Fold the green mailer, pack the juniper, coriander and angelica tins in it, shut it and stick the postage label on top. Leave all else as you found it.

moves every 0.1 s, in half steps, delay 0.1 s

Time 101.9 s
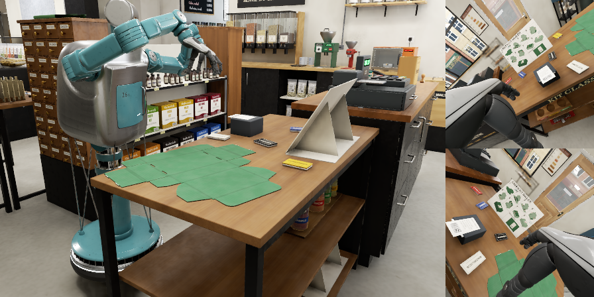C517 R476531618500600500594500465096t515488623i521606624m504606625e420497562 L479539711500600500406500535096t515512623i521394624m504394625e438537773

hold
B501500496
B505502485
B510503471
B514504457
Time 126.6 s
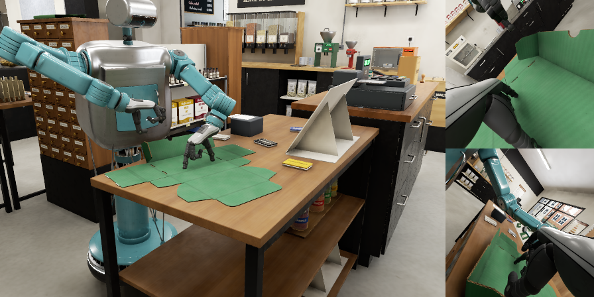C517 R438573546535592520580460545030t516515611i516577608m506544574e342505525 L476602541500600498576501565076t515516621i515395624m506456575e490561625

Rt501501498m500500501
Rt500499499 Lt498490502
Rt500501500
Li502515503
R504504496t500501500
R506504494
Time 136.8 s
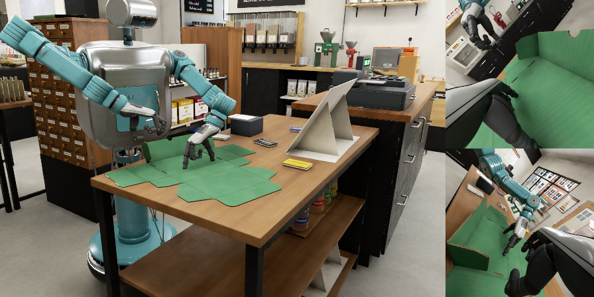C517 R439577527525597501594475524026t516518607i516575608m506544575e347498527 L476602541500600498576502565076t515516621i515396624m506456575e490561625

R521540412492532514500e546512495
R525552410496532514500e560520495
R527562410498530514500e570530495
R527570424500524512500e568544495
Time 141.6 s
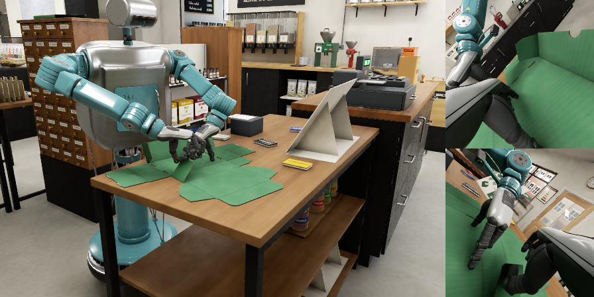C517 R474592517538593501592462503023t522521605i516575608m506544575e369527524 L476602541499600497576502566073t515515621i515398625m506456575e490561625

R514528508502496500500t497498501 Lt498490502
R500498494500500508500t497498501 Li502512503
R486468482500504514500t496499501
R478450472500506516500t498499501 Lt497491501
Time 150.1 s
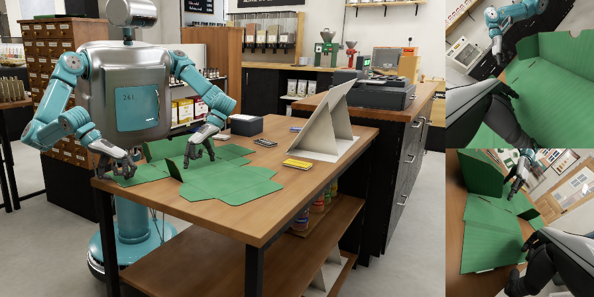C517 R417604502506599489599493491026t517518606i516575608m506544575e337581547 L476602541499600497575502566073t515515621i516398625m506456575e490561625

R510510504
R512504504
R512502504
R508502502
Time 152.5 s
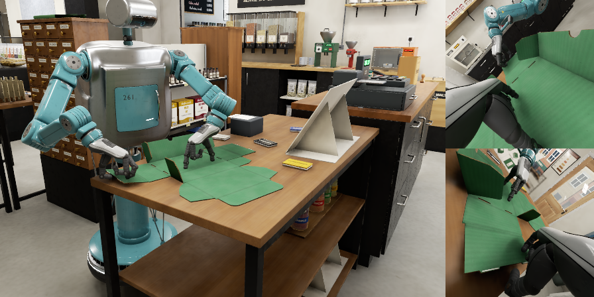C517 R417604502506599489599493491026t516519606i516575608m506544575e338581547 L476602541500600498575502566073t515515621i516397624m506456575e490561625

R526508514
R526496516506500500500 Lt497491502
R528482516518498498500
R532468521522496496500t505503499
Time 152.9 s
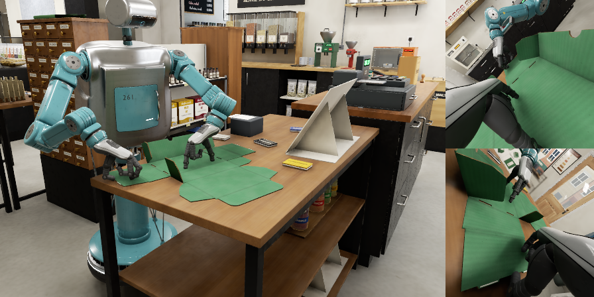C517 R420605504505599490599494491028t512516608i516575608m506544575e340582548 L476602541499600497575503566074t515516621i515399625m506456575e490561625

R540452527514494496500t507505498
R547444537506488494500t509506497
R557442547502482490500t510508496 Li502511502
R559450551502476488500t510507497
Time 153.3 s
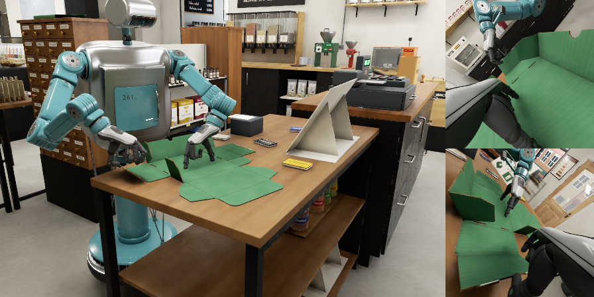C517 R425592509509600499600491497028t511516607i516575608m506544575e345579544 L476602541499600497575503566073t515515621i515399625m506456575e490561626

R557456549502474484500t508504498
R553450547504472480500t505502499 Lt498491501
R557458551506468480500t505502499
R561468555508468480500t506502499 Lt498492501
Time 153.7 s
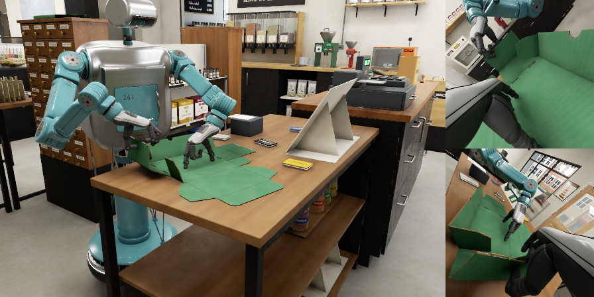C517 R435583519518598502597482514026t516520606i516575608m506546577e352577542 L476602541499600497575502566073t515515621i515398624m506456575e490561625

R563476557508468480500m500497496e552506513
R563488557510470480500e546506513
R561496555510472480500m500498497e540504513
R555508549510476482500t501499501m500499500
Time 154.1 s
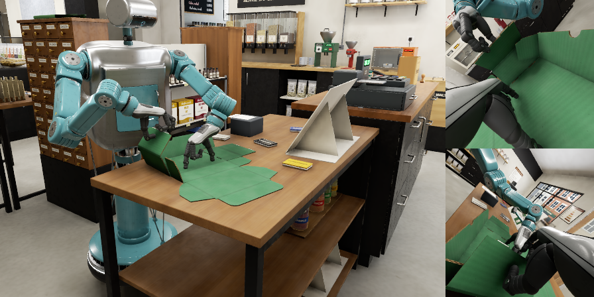C517 R449576533530594513586467538023t521521605i516575608m506543574e362577543 L476602541499600498575502566073t515515621i515397624m506456575e490561625

R551518545508480484500t500499501m500500501
R526504518t499498501m500501501 Lt498491502
R484472482498500504500t498498502
R457452453494508514500
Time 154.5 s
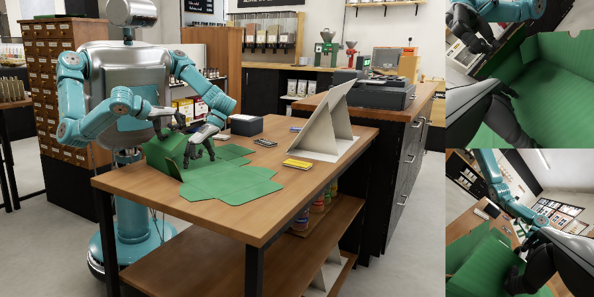C517 R456576540536591521579458546024t521520605i516575608m506543574e368578546 L476602541499600498575502566073t515515621i515397624m506456575e490561625

R453456449494510516500t497498501
R459466455494510514500t497499500
R461470457494510514500t497499500
R469476465496508510500
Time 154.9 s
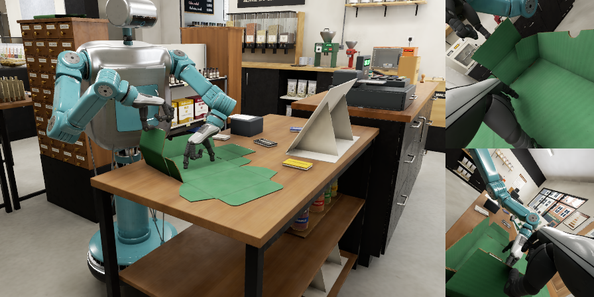C517 R446567531528595514585469542026t517518607i516575608m506544574e364571539 L476602541499600497575502566073t515515621i515398624m506456575e490561625

R484488480
R498500492500500502500
Rt500501500
hold
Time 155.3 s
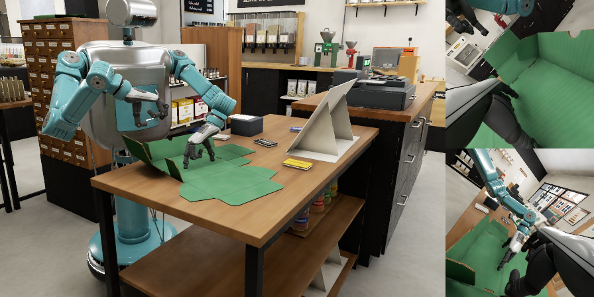C517 R442565527525596512587472540026t516518607i516575608m506544574e362568536 L476602541499600497575502566073t515515621i515398624m506456575e490561625

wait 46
Lt497491501
hold
hold
hold
hold
Lt498491502
hold
hold
Lt498490502
hold
hold
hold
hold
hold
Lt498490502
hold
hold
hold
hold
Lt498489502
hold
hold
Li501513503
hold
hold
hold
hold
hold
Li502513503
hold
hold
hold
hold
hold
hold
hold
hold
hold
hold
hold
hold
hold
hold
hold
Lt498489503
Le504502506
Le516488506
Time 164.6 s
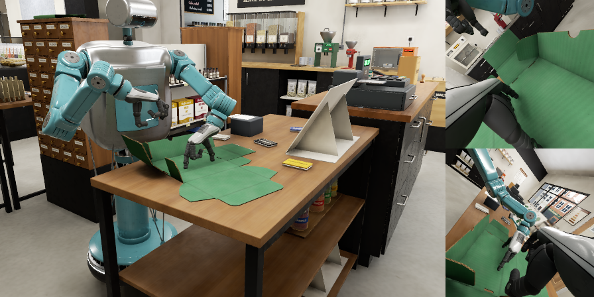C517 R442565528525596512587473540026t516519607i516575608m506544574e362568536 L476602541500600498576502566073t515515621i515398624m506456575e490561625

Li503512503e522478506
Le520474504
Le516474500
Lt498489502e512474498
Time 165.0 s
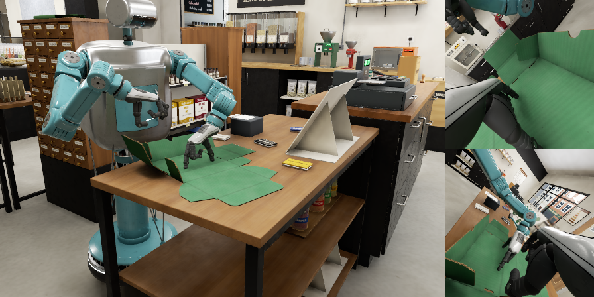C517 R442565528525596512587473540026t516519607i516575608m506544574e362568536 L476602541499600497575502566073t515515622i515399625m506456575e495554626

Le510474496
Lt498490502e506474496
Lt498491501e504474494
Lt498492501e500476492
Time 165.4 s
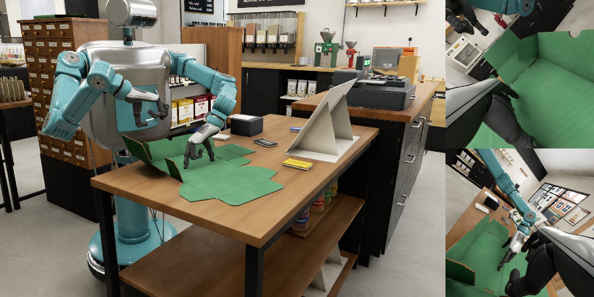C517 R442565528525596512587473540026t516519607i516575608m506544574e362568536 L476602541499600498575502566072t515514622i516398625m506456575e498545626

Le498478490
hold
hold
hold
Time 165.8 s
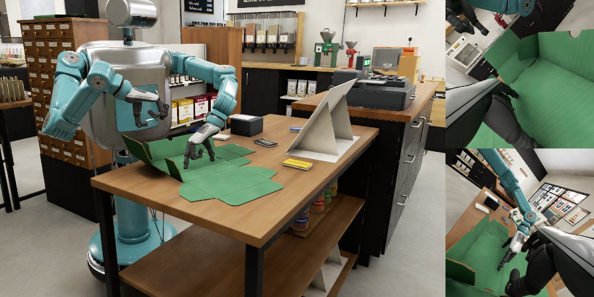C517 R442565528525596512587473540026t516519607i516575608m506544574e362568536 L476602541499600498575502566073t515514621i516398625m506456575e499538624

Li501512502
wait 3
Li501513503
hold
L502528506e498504500
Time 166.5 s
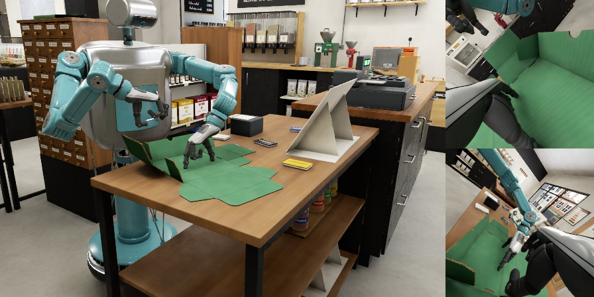C517 R442565528525596512587473540026t516519607i516575608m506544574e362568536 L476602541499600498575502566073t515514621i516397624m506456575e499538624

L504502506504500500500e504488504
L506474508502498500500i501513503e512476510
L508448510500498500500t499497501e518466516
R500488508496496506500t499494503i499505503 L510432518498494502500t501503501i499495499e528458528
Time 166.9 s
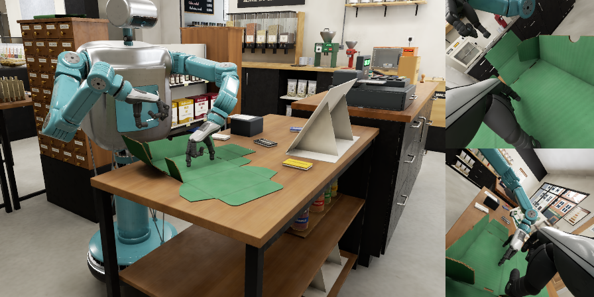C517 R443565527525596512587473540026t516519607i516575608m506544574e362568536 L477599542499600499575501566060t513507623i516409627m506456575e501535625

R500470514492488516500t499489511i499511512 L515434534498490504500t502504500i499487497e539456547
R508464524488482524500t500487515i499515517 L523436552496486506500t502503500i499487497
R521476534488482524500t498484513i500513512 L527438568494484508500t501502500
R541500543490486520500t500483506i501514504e544462495 L525442574492482508500i500497499
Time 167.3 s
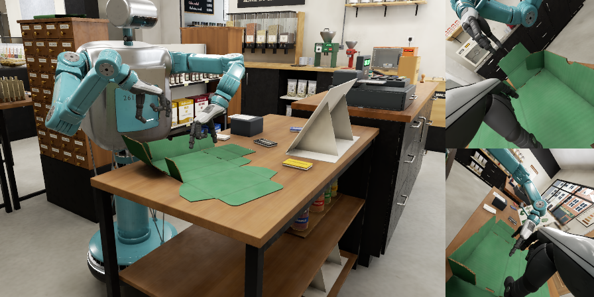C517 R443560530515599508586483548042t515508618i515588621m506544574e367562533 L480586549498600497570504571069t515511623i515397625m506456575e509526635

R561526547492490516500t502486501i501512499e548476507 L521450572490480510500
R569548543492492510500t501492499i500509498 L509462568488480512500
R570562531494494506500t500495499i500504499 L499476564484478512500
R558578515i500502500 L489484558480478512500
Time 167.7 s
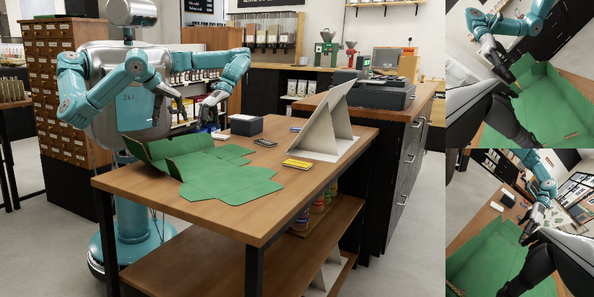C517 R455565539502600501583498556069t516490623i515605624m506544574e378557534 L483575565492599487557516580071t515512623i515397625m506456575e517520656

R544590499500500502500 L485488556478478514500
R528598492 L483492556478476514500e503494588
R514600494 L483492556478476514500e497492582
R504592498 L483490542482484512500e495496562
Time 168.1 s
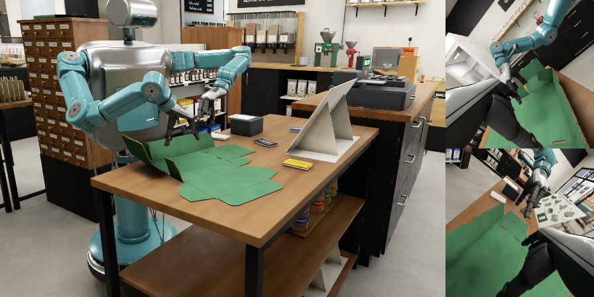C517 R464584539500600501582499557072t515488623i515606624m506544574e382561539 L480572576487594469541533585071t515512623i515397625m506456575e519519675

R500578500 L490496522492492508500
R500560500
R500548500
R500530500
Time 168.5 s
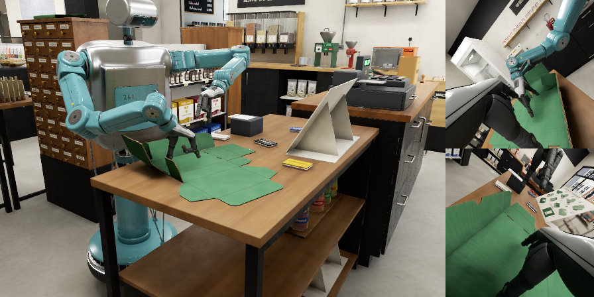C517 R464599539500600501582499557072t515488623i515606624m506544574e380567542 L479571580485592463534540585071t515512623i515397625m506456575e518519684

R500514500
R500504500
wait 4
R498500500
R496498502
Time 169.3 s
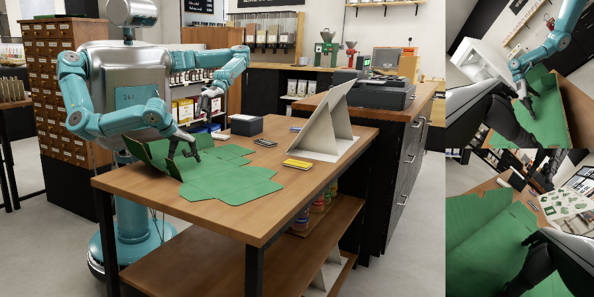C517 R464602539500600501582499557072t515488623i515606624m506544574e380569543 L479571580485592463534540585071t515512623i515397625m506456575e518519683

hold
hold
hold
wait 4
R500506500
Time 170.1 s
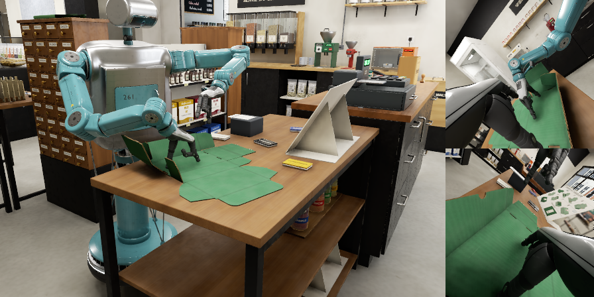C517 R463602540500600501582499557072t515488623i515606624m506544574e379569543 L479571580485592463534540585071t515512623i515397625m506456575e518519683

R500510500
R500514500
R500518500
hold
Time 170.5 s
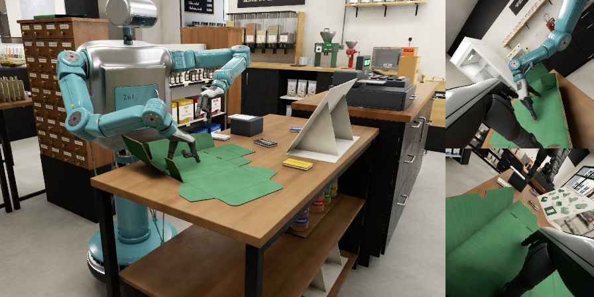C517 R463602540501600501582499557073t515487623i515606624m506544574e379569543 L479571580485592463534540585071t515512623i515397625m506456575e518519683

hold
R498518500t500503501
R498520500
R498524498
R498528498t500504501
R498532498
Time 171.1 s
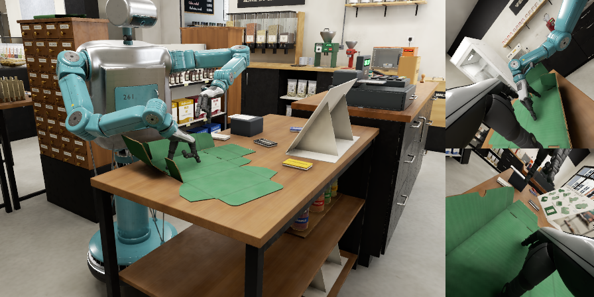C517 R464603540501600500582499557074t515486622i515606624m506544574e379569543 L478571580485592463534540585071t515512623i515397625m506456575e518519683

R496534498t500505502
R496536498t500506502
R496538498t500507502
R496540498
Rt499508502
Rt499509502i499500500
hold
Rt499510503
R496540500502500500500t499510502
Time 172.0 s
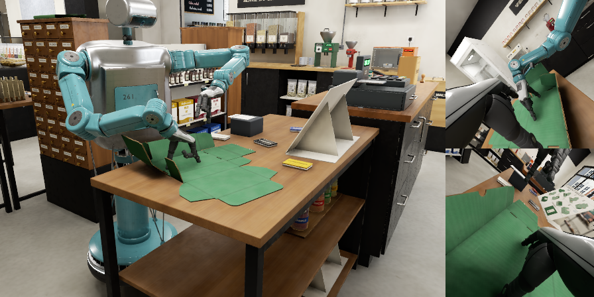C517 R464603540501600500582500557074t516486622i515606624m506544574e380569543 L478571580485592463534540585071t515512623i515397625m506456575e518519683

Rt499509502
Rt499508501
R498540498t499507501
hold
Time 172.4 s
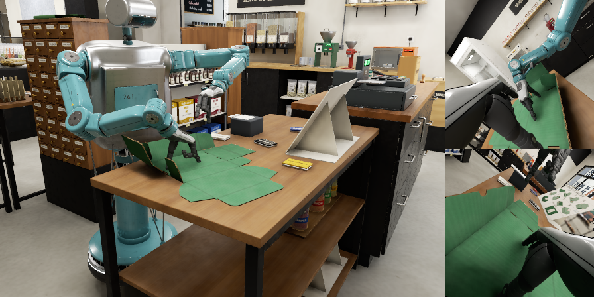C517 R464603540500600499582500557074t516486622i515607623m506544574e379569543 L478571580485592463534540585071t515512623i515397625m506456575e518519683

hold
Ri500498501
Rt498507502
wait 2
Rt497508502i499498501
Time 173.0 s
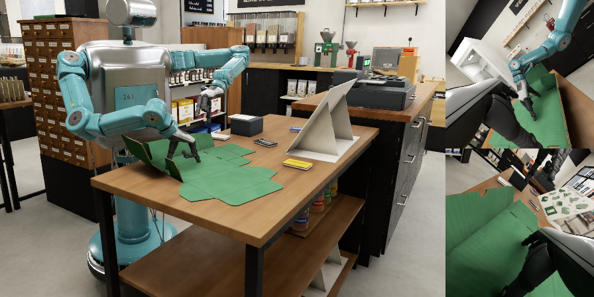C517 R464603540501600500582499557075t516484621i515606624m506544574e380569543 L478571580485592463534540585071t515512623i515397625m506456575e518519683

Rt497509502
Rt497508501
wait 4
Rt497508502
Ri500498501
Rt496508502
L502502496
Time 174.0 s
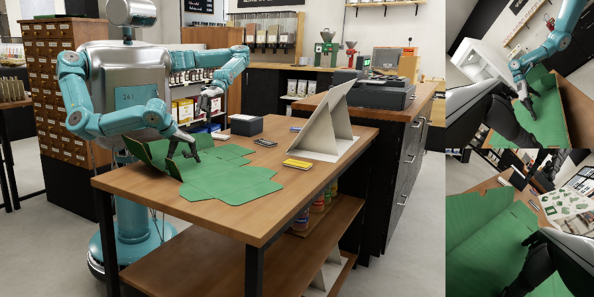C517 R464603540501600500582500557075t515485621i515605624m506544574e379569543 L478571580485592463534540585071t515512623i515397625m506456575e518519683

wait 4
Rt496509502
Ri500498501
Rt496508501
hold
hold
hold
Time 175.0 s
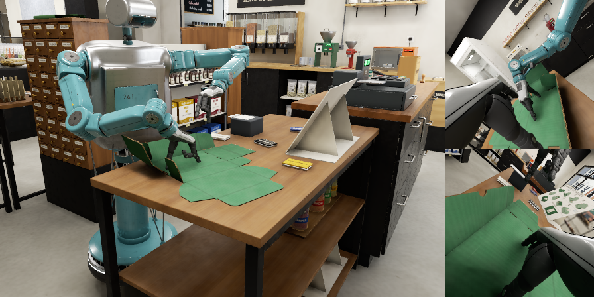C517 R464603540501600500583500556074t515485622i515606624m506544574e379569543 L478571580485592463534540585071t515512623i515397625m506456575e518519683

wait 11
Rt495508502
hold
Ri500497501
hold
hold
Ri500499500
Rt495509501
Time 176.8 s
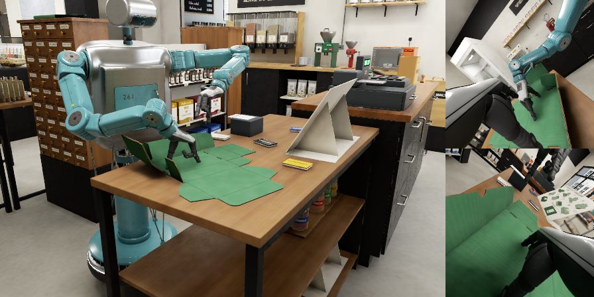C517 R464603540501600500583499556075t515484621i515605624m506544574e379569543 L478571580485592463534540585071t515512623i515397625m506456575e518519683

hold
hold
hold
Rt495510502
Ri501500500
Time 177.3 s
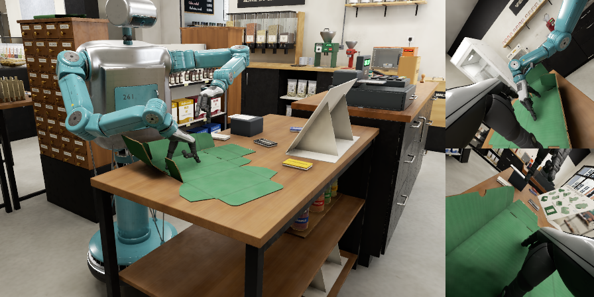C517 R464603540501600500583499556074t515485621i515605624m506544574e379569543 L478571580485592463534540585071t515512623i515397625m506456575e518519683

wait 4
Ri500500499
Ri500500499
Ri500501499
Ri500501499 L502504504498500500500t500493501i499504501
Ri500502499 L491510536494498502500t500491501i499506501
Ri500502498 L481520566490494504500t500492501i500504500
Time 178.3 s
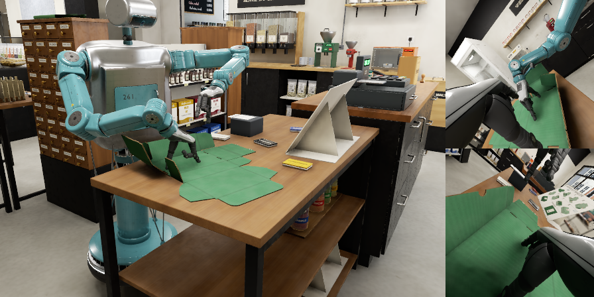C517 R464603540501600500583499556074t515485621i516605624m506544574e379569543 L478571582485591462534541585065t515508624i515400626m506456575e518519684

Ri499503498 L481536570490494504500i500500499
Ri500503498 L487556550492496504500
Ri500503498 L496576522
Ri500504498 L508584498t500497501i500495499m500500499
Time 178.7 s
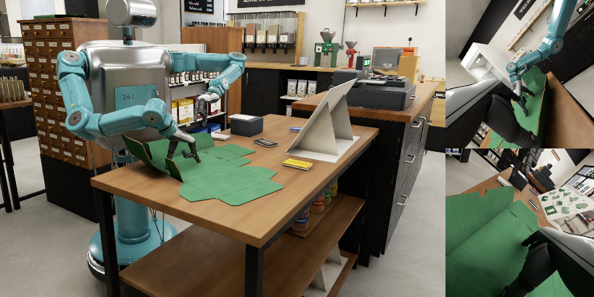C517 R464603540501600500583500556074t515485622i515606624m506544574e379569543 L474579594484588455530548583056t515502624i515407627m506456575e515528699

Ri500504498 L527564466502506500500t500489501i500503500m500500497
L541536445500514500500t500501500i500497499m500500499
Ri500504497 L543504441496520500500i500498498m500500501e526414400
L537486451492522502500t500498500i501500500m500500501
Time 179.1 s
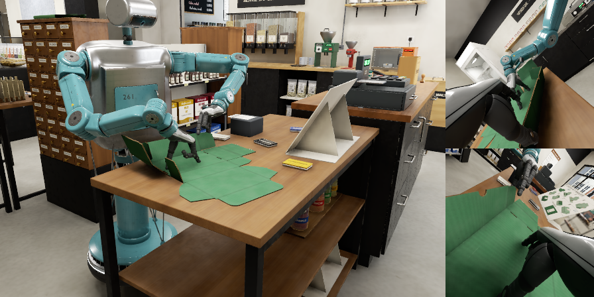C517 R464603540500600499583500556074t515485622i515606623m506544574e379569543 L479590587481587456535548580053t515499625i515406627m506456573e517529690

Ri500505497 L521482454492528506500t500487501i500510502m500500497
L507482452490532508500t500482500i500514502e499468420
Ri500505497 L489484448490534508500t500488500i500509501m500500497e497494426
Rt496509501i500505497 L477488450490534508500t500494500m500500497e497516434
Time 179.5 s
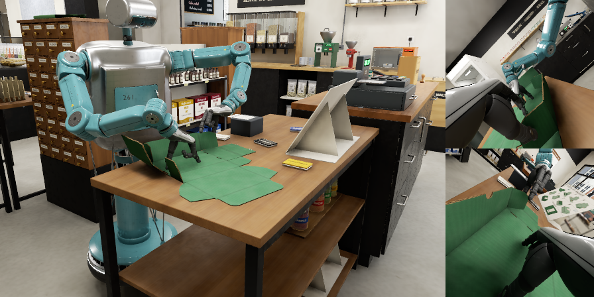C517 R464603540500600499583500556074t515486622i515607623m506544574e379570543 L481585578468583455548555568039t516489626i515416628m506456571e519516672

Ri500505497 L465492451492534508500t499517498i500487497m500500504e495528438
L457500459494534508500t499520498e493534442
Rt496508501i500505497 L452506471496530506500t499519497e491530448
Rt496508501 L452512481496526504500t500510498e491528456
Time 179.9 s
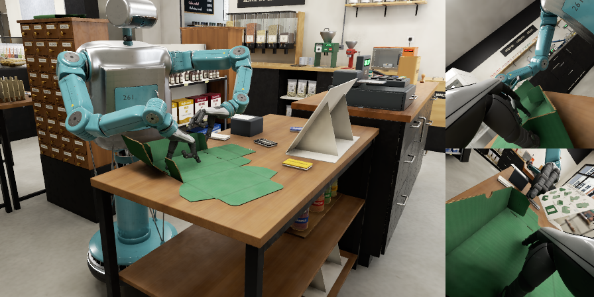C517 R463603540500600499583501556074t515486622i515608623m506544574e379569543 L472583570453579460560561551059t515504624i515406625m506456574e518521659

Ri500504497 L450516489496520504500
L452520497498514506500t501500500
Rt497508501 L462520501500508504500t501497501
L474516504t501495501
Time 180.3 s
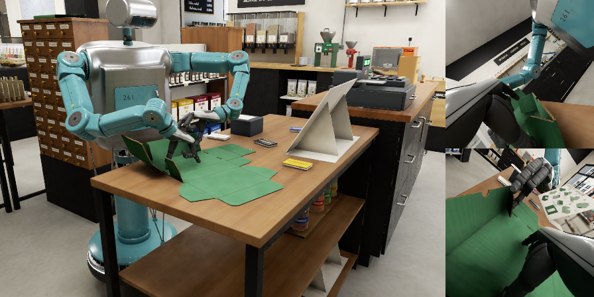C517 R463603540500600499583501556074t515486621i515608623m506544574e380569543 L462586569446577465565564541066t515511622i515404625m506456574e516526651

L488510502t501494501
L504502498502498500500t501494501
L534486491506490492500t501495501
L556472491510482484500t501493501i500505500
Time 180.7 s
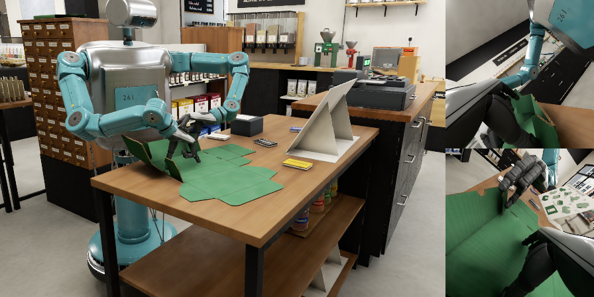C517 R463603540500600499582501557074t515486621i516608623m506544574e380569543 L460587570447578466565563542060t515504624i515404625m506456574e516527651

L556462503514476480500t501492499i500511493e507436542
L542460517518474480500t500489493i500514486e505434550
L524462522516478484500t500487485i501512484e499436542
Rt497508502 L512464520512482488500t500489485i501508490
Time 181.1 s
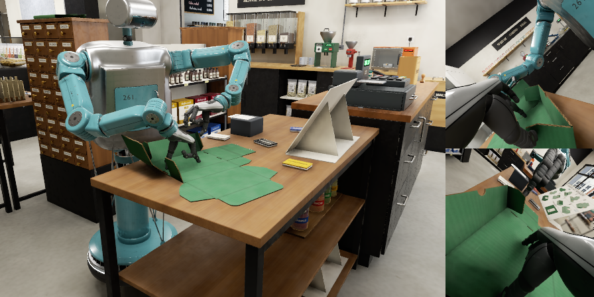C517 R463603540500600499582501557074t515486621i515608623m506544574e380569543 L470579572464587467564549559040t515492620i515419615m506456574e517515658

L508466520510484490500t500495491i500503496
L508470518510484490500t500496495i500502499
L506484510t500496498i500503498m500500499
Rt497509502 L504496500t500499499i500501500m500501500
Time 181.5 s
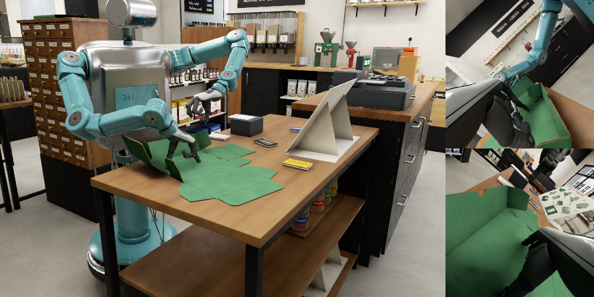C517 R464603540500600499582500557075t515485621i515607623m506544574e380569543 L472573576474591469561541568029t516484608i516424608m506456574e515503665

Lt500499499m500501500
Lm500500501
Lm500499500
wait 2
L504506494
